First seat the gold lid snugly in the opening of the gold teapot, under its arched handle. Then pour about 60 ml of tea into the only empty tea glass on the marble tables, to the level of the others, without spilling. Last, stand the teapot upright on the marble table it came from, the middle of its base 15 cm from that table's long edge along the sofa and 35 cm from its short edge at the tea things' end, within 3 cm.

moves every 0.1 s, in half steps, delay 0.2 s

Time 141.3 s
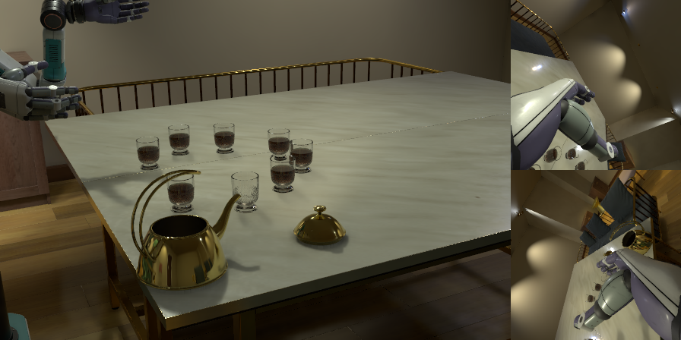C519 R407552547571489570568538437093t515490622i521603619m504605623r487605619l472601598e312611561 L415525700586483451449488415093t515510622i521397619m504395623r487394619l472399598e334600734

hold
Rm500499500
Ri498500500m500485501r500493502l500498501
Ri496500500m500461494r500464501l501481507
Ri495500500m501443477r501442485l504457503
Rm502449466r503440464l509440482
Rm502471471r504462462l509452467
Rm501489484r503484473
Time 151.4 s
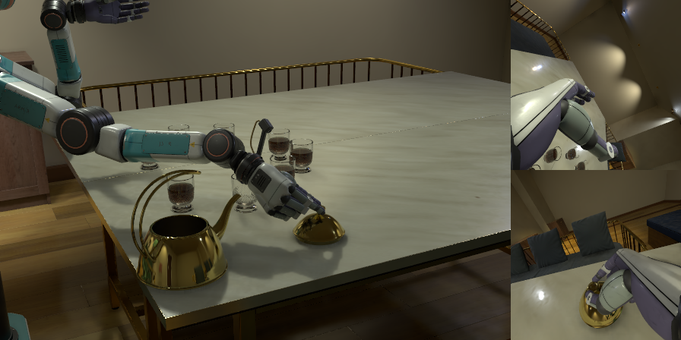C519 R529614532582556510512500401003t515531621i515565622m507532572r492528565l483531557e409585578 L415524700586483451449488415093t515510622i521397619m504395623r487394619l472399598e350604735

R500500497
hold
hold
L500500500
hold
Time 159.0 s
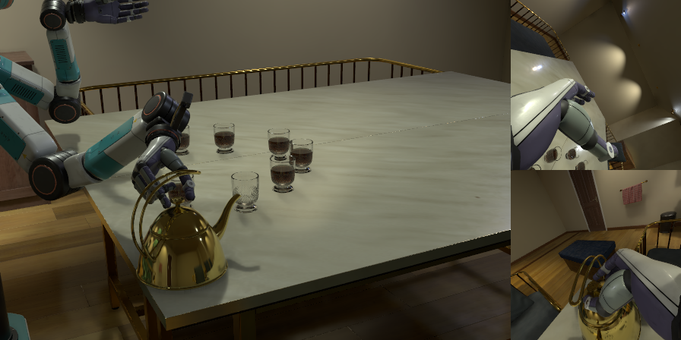C519 R466596501557557440427501432016t515523622i515572623m506535586r492531578l482533570e392609575 L415525700586483451449488415093t515510622i521397619m504395623r487394619l472399598e349604734

hold
hold
R500498500 L498498499
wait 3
L499500502
hold
R497498500
hold
R498500499
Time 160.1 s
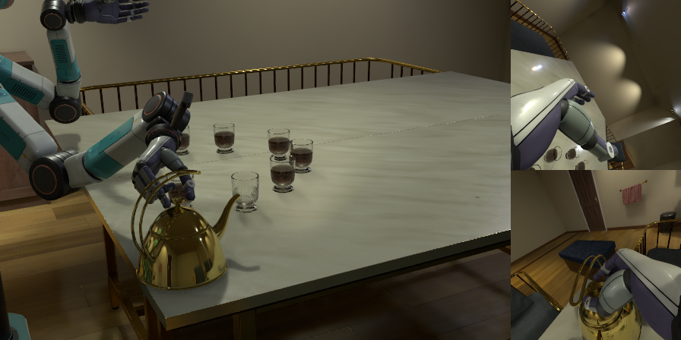C519 R466596501556557440427501432016t515523622i515572623m506536587r492531578l482533570e392609575 L415525700586483451449488415093t515510622i521397619m504395623r487394619l472399598e350604734

hold
hold
R483494515
R468490531500498500500t500499500i500501500 L498498499
R459482544499490502500
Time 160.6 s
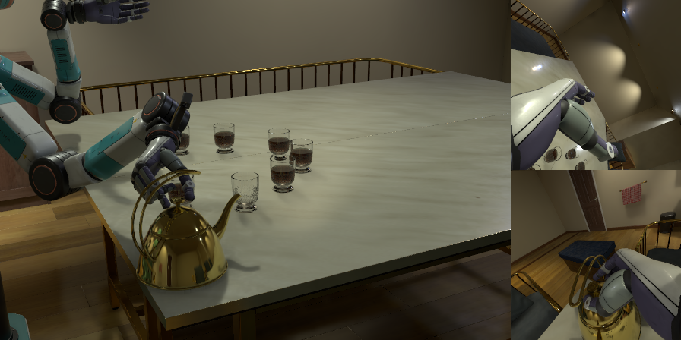C519 R466596501556557440427501432016t515523622i515572623m506536587r492531578l482533570e392609575 L415525700585483451449488415093t515510622i521397619m504395623r487394619l472399598e350604734

R458472546498484506500
R470466530496476509500
R486462512496468509500e475512476
R489462504496466509500e476504469
R489462504494468511500
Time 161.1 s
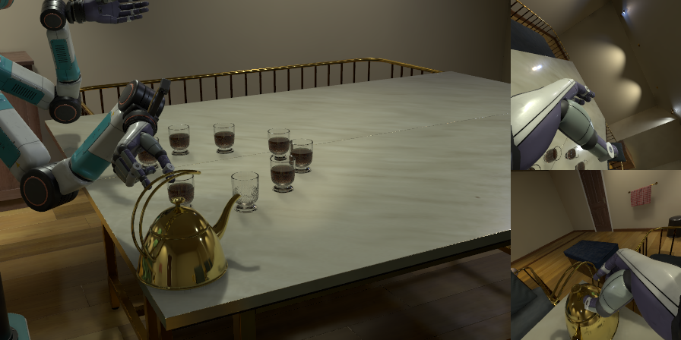C519 R457590511561558446436497423018t515522622i515573623m506536587r492531578l482533570e385617577 L415525700586483451449488415093t515510622i521397619m504395623r487394619l472399598e350604734

R489462501493468510500
R491466498494466508500
R495470494496466509500
R497476488494466511500
R499486479493466510500
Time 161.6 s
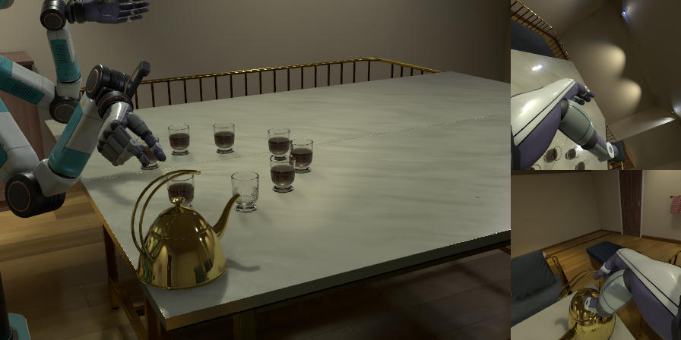C519 R455580513570562465464488407018t515522622i515573623m506536587r492531578l482533570e379618570 L415525700586483451449488415093t515510622i521397619m504395623r487394619l472399598e350604734

R500494470494468508500
R503498467496468509500e476488462
R503496467494466511500e479484459
R503496467494466511500e482484464
R504498468494466508500e486482466
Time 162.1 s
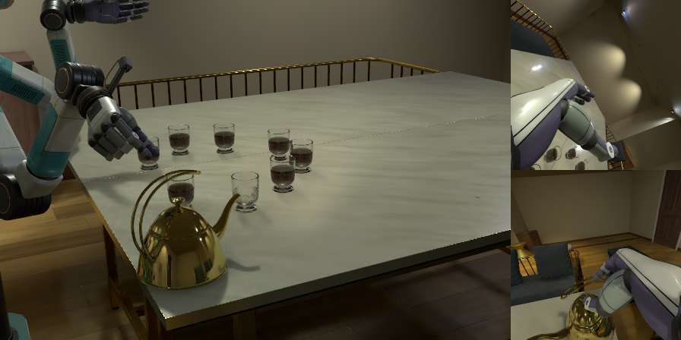C519 R455577507572567484497480402018t515522622i515573623m506536587r492531578l482533570e374615561 L415525700585483451449488415093t515510622i521397619m504395623r487394619l472399598e350604734

R506496466494468508500
R504496465496468509500
R503498467496466509500
R502496468494466508500 L497498500
R505496471494470508500
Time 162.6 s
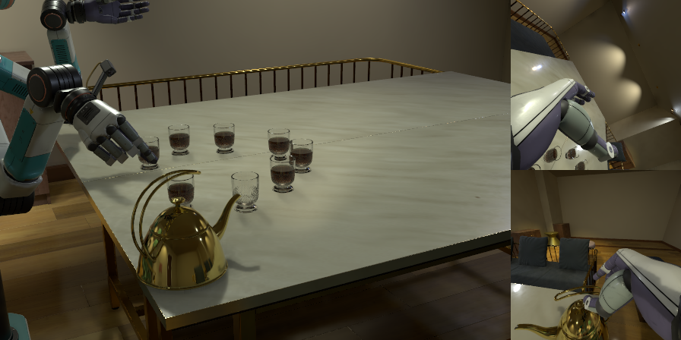C519 R456577498568574504531476408018t515522622i515573623m506536587r492531578l482533570e370609551 L415525700586483451449488415093t515510622i521397619m504395623r487394619l472399598e350604734

R505498471496474509500
R503498477495480506500
R501498486498486503500
hold
R498498499
